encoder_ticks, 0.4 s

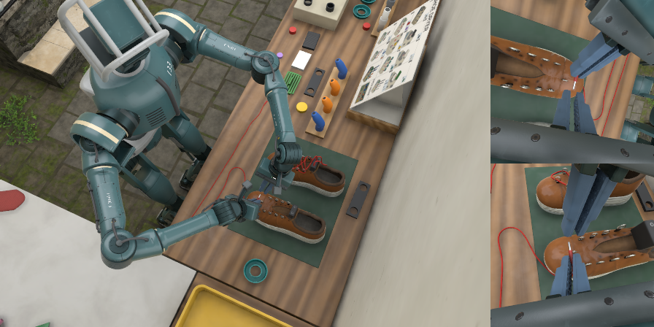R joints 91 51 -109 105 -79 36 -48, 485 -113 111, 22 58 -78, 97 -2 25, 5. L joints 87 4 -93 60 -71 80 -34, 496 -65 135, -23 -28 -93, -97 -1 24, 8. Torso joints 400. Base. Camera 676 -530 1392, -20 38 -90, 90 43 -2
3079,2626,812,3246,1147,2455,1503,5,3034,2093,991,2730,1246,2956,1660,8,400,0,0,2048

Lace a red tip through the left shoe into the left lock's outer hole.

3080,2566,824,3148,1248,2571,1468,0,2933,2209,1074,2807,1286,2817,1570,9,401,0,0,2048
